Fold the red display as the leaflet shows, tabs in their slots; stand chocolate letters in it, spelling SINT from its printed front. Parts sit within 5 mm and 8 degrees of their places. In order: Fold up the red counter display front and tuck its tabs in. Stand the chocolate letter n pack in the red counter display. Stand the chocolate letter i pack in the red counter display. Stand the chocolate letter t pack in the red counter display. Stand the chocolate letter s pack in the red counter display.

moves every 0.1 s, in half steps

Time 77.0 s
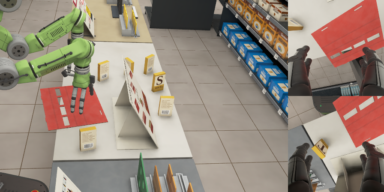C533 R453714562500600500518500598126t518426647i518574647m482574647r482426647e385666529 L434714643500600500482500402126t518574647i518426647m482426647r482574647e371679610

R498498498 L498498498
B499501504
B495505515
B490509529
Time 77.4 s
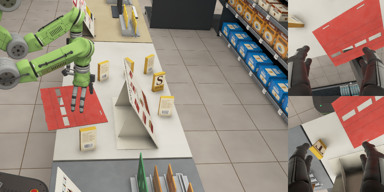C533 R452714567499600500515500599126t518426647i518574647m482574647r482426647e385666530 L431714647499600500485500401126t518574647i518426647m482426647r482574647e369679611

B486513542
B482516554
B479519564
B477521570
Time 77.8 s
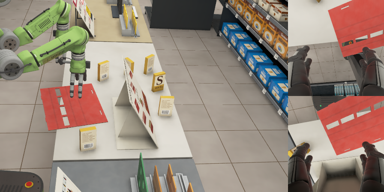C533 R442714596500600500498500600126t518426647i518574647m482574647r482426647e383666546 L408714671500600500503500400126t518574647i518426647m482426647r482574647e354679623

B476521572
R499500496 B476521572
B477520568
B479518563
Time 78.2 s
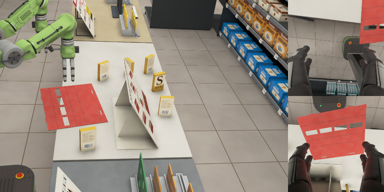C533 R424714627500600500476500597126t518426647i518574647m482574647r482426647e377666566 L374714694500600499524500403126t518574647i518426647m482426647r482574647e332679636

B482516554
B486513542
B491508528
B496504514
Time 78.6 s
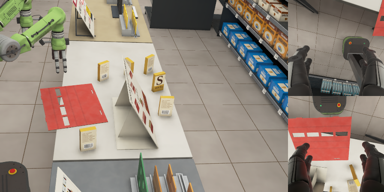C533 R411714642500600499465501594126t518426647i518574647m482574647r482426647e370666578 L354714702500600499535499406126t518574647i518426647m482426647r482574647e317679641

hold
hold
hold
hold
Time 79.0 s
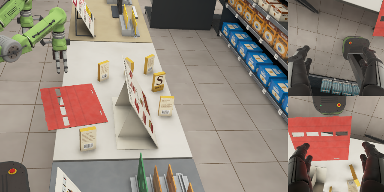C533 R412714642500600500465500594126t518426647i518574647m482574647r482426647e370666579 L355714702500600500535500406126t518574647i518426647m482426647r482574647e317679641

hold
hold
hold
hold
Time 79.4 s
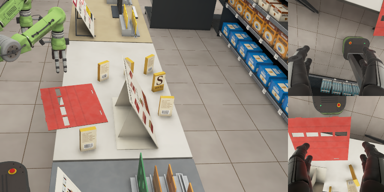C533 R411714642500600500465500594126t518426647i518574647m482574647r482426647e370666579 L354714702500600500535500406126t518574647i518426647m482426647r482574647e316679641

hold
R498498478500486500500t500501500i500499500m500499500r500501500 L506496499500514500500t500499500i500501500m500501500r500499500
R495496454500466498500t500507500i500494500m500494500r500506500 L512492500500534500500t500493500i500507500m500507500r500493500
R493496422502442498500t500512500i500488500m500488500r500512500 L521486502500558500500t500488500i500512500m500512500r500488500
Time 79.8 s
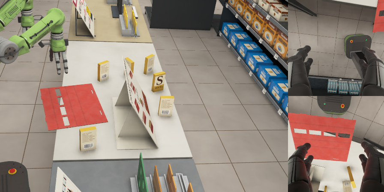C533 R411714636501600500449500586122t518431647i518569647m482569647r482431647e368667575 L357713703499600499517499402122t518569647i518431647m482431647r482569647e317678642

R490496396502422498500t500511500i500489500m500489500r500511500e463518422 L529484503500580500500t500489500i500511500m500511500r500489500
R489496378499410496500t500508499i500490499m500490499r500510499e455530415 L537482503502592498500t500491500i500511500m500511500r500489500
R490496372497404494500t500506500i500489500m500489500r500511500e452528418 L540480505502598498500t500494500i500511500m500511500r500489500
R490496374495404495500t500505500i500489500m500489500r500511500e449526424 L540480507500600500500t500496500i500511500m500511500r500489500e520480521
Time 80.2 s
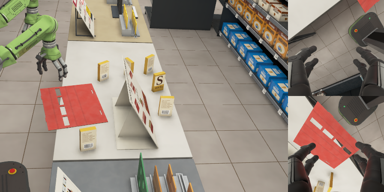C533 R409713613504600503410502543098t518442647i518556647m482556647r482444647e358672556 L364710704500600500457499410098t518558647i518444647m482444647r482556647e320672646

R492498381495410497500t500506500i500488500m500488500r500512500e449520436 L540482507500598500500t500495500i500511500m500511500r500489500e523488524
R493500408493428497500t500507500i500496500m500496500r500504500e459510453 L540482507500598498500t500493500i500504500m500504500r500496500e523490522
R494498436493450497500t500508500i500495500m500495500r500505500e470502471 L540480507500600498500t500492500i500504500m500504500r500496500e524488520
R496500466496474499500t500508500e485502487 L538482507500600498500t500491500i500504500m500504500r500496500e524490520
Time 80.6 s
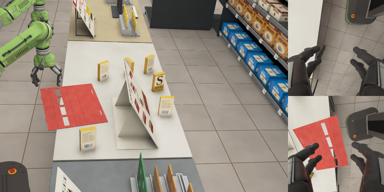C533 R408712592505600503401506488078t518452647i518546647m482546647r482454647e349675545 L374706706499600499404499473080t518549647i518453647m482453647r482547647e326669651

R497502486t500504500i500487499m500487499r500513499e497502496 L539484503502600498500t500496500i500512499m500512499r500488499e524490518
Rt500498500i500499500m500499500r500501500e502502502 L538486495502600498500t500502500i500501500m500501500r500499500e520490510
Rt500502500 L536490487500600500500t500499500i500499500m500499500r500501500e517494505
R498498498 L532494478500600500500e514498501
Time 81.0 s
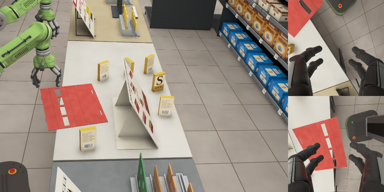C533 R408712592505600502401505486073t518454647i518543647m482543647r482457647e348676545 L383704704499600500412500547073t518546647i518457647m482457647r482543647e331667654

Rt500503500i500502500m500502500r500498500 L531498470500600500500e509502496
L533496467500600498500e509500494
L533498469500600498500e511500494
L531498470500600498500e511500496
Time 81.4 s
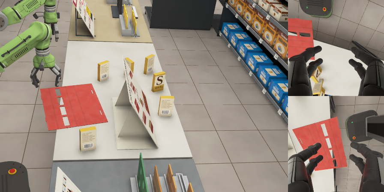C533 R408712591505600502401505487072t518456647i518544647m482544647r482456647e348675545 L390704698500600500468500595072t518545647i518457647m482457647r482543647e333666653

L531498470500600500500e511498496
L533498469500600500500e513498495
L533500467500600498500e513500495
L533500467500600498500e513498495
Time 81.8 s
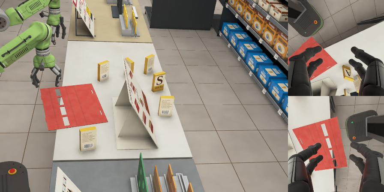C533 R408712592505600502401505487072t518456647i518544647m482544647r482456647e348675545 L397704691500600500543500590072t518545647i518457647m482457647r482543647e336666652

L533498469500600500500e516496497
Re500502500 L533498471500600500500e518492497
L534498475500600498500e518496499
L537498479500600498500
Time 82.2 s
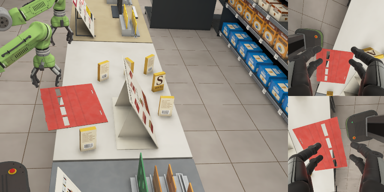C533 R408712592505600502401505486072t518456647i518544647m482544647r482456647e348676545 L405704686499600500593501536072t518545647i518457647m482457647r482543647e340665651

L539498482500600498500e527494501
L541496482500598498500
L540498484500598498500
L540498484500600498500
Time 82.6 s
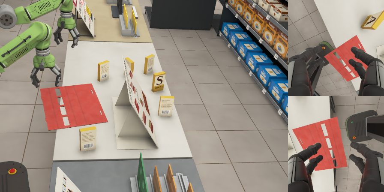C533 R408712591505600502401505486072t518456647i518544647m482544647r482456647e348676545 L414704683499600500596500471072t518545647i518457647m482457647r482543647e346661652

L540498484502598498500
L540498484502596498500
L536498487500588498500
L527498491500566498500
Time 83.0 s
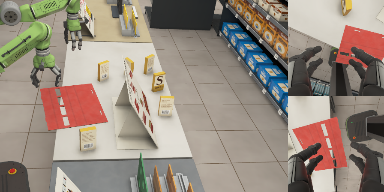C533 R408712591505600502401505487072t518456647i518544647m482544647r482456647e348676545 L423704679500600500547500412072t518545647i518457647m482457647r482543647e352657652

L515498493500544498500
L505498495500522500500
hold
hold
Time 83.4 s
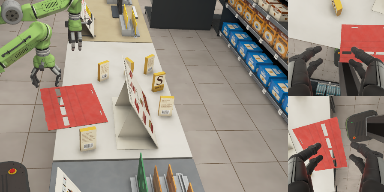C533 R408712591505600502401505487072t518456647i518544647m482544647r482456647e348676545 L425703679499600500534500406072t518545647i518457647m482457647r482543647e354655652

hold
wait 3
R498498498 L496498499
hold
hold
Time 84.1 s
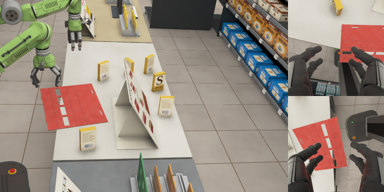C533 R408712591505600502401505487072t518456647i518544647m482544647r482456647e348676545 L425703679500600500534500406072t518545647i518457647m482457647r482543647e354655652

hold
R498500498
R498510498e500508500 L498510498e500512500
R498526498e500524500 L498526498e500528500
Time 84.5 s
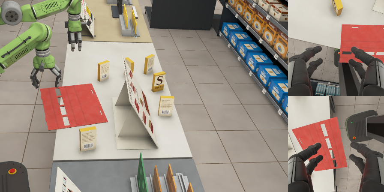C533 R408714591505600502401505487072t518456647i518544647m482544647r482456647e348676544 L424705679500600500534500406072t518545647i518457647m482457647r482543647e354656652

R498540498e500538500 L498540498e500540500
R498548500e500546502 L500546500e500546500
R498550500e502548502 L500548500e500548500
R500542498e502544502 L498542500e500544500
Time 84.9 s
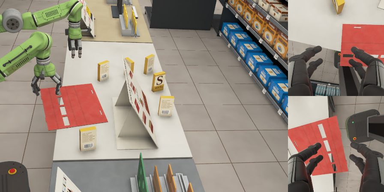C533 R408725591505600502401505486072t518456647i518544647m482544647r482456647e348686544 L425716679499600500534500406072t518545647i518457647m482457647r482543647e354666652

R498530498e502536502 L498530498e500536500
Re502518502 Le500518500
hold
hold
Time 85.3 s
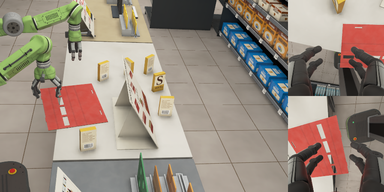C533 R408727591505600502401505486072t518456647i518544647m482544647r482456647e348691544 L425718679500600500534500406072t518545647i518457647m482457647r482543647e354670652

hold
hold
R491506498503488493500
R479512498503476483500
R463522499503458471500
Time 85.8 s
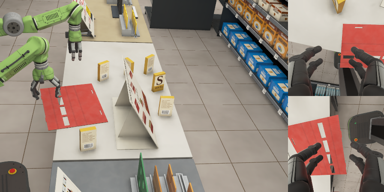C533 R406729591511599504403511478072t518456647i518544647m482544647r482456647e345693541 L425719679499600500534500406072t518545647i518457647m482457647r482543647e354670652

R451532499502442459500
R447538502499434449500
R451540507494432444500
R462542515487432443500
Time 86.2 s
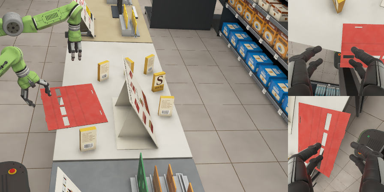C533 R397735592537592512428537442072t518456647i518544647m482544647r482456647e334699519 L424718679500600500534500406072t518545647i518457647m482457647r482543647e354670652

R474544523481434441500
R477546529474438438500
R477548531467442435500
R477548531463448434500
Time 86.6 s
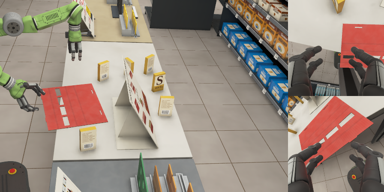C533 R392746598569568524491541409072t518456647i518544647m482544647r482456647e348700507 L425719679499600500534500406072t518545647i518457647m482457647r482543647e354670652

R477548531461454434500
R479548530462462440500
R481548530466472449500
R487546527477484466500
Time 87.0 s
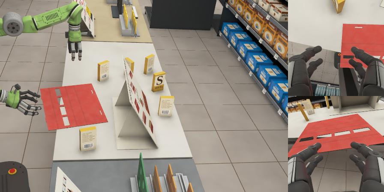C533 R389756605586540532531509405072t518456647i518544647m482544647r482456647e358706517 L425718679500600500534500406072t518545647i518457647m482457647r482543647e354670652

R492542524486492482500
R497532517495496493500
R498520509
R498510502
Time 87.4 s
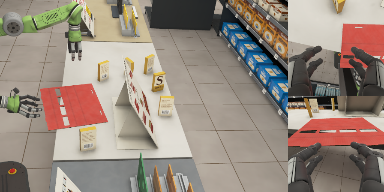C533 R388763609588534533535500406072t518456647i518544647m482544647r482456647e356709523 L425719679500600500534500406072t518545647i518457647m482457647r482543647e354670652

Re501524494
hold
Re503522493
hold
hold
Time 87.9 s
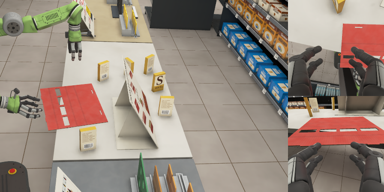C533 R388763610588534533535500406072t518456647i518544647m482544647r482456647e356709523 L425719679500600500534500406072t518545647i518457647m482457647r482543647e354670652

R509500504500500498500
R522502510501500496500
R537504513501500496500
R546504516503500495500
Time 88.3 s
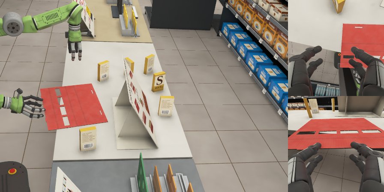C533 R393764612589532533535500406072t518456647i518544647m482544647r482456647e353710524 L425718679500600500534500406072t518545647i518457647m482457647r482543647e354670652

R543504514501500496500
R535506512500500500500
R520504508498500511500
R507502503494500520500
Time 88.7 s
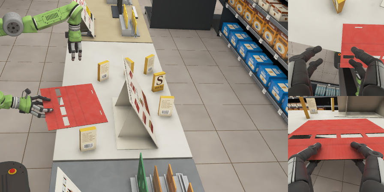C533 R401765614589532532534500406072t518456647i518544647m482544647r482456647e349711525 L425719679500600500534500406072t518545647i518457647m482457647r482543647e354670652

R498498498489500527500
R498494498486500533500 L499502496
R498492498487500537500 L510516486
R497492496487500539500i500499500 L521530474
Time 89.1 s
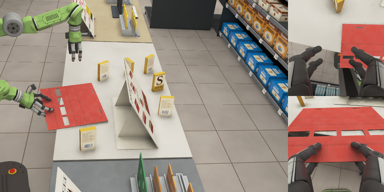C533 R400764614578556528534499406072t519456647i518545647m482544647r482456647e347708523 L425720677500600500534500406072t518545647i518457647m482457647r482543647e355671652

R499490496486500545500 L531544461498500502500
R501488496483500550500 L540554452498500502500
R497486496480500557500 L541558449498500502500
R493486495477502563500 L541560449498500502500
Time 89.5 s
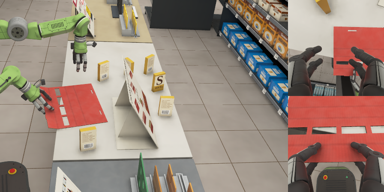C533 R400761614554582519535499406072t519456647i518544646m482543647r482456647e343705529 L434732668496600499534500406072t518545647i518457647m482457647r482543647e361676649

R489488496476502568500 L538562454498500502500
R485488495475500570500t499500500i500499501 L533568457498500502500
R485490495475500570500 L526578467498500502500
R487492494475500570500m500501499 L519584474498500502500
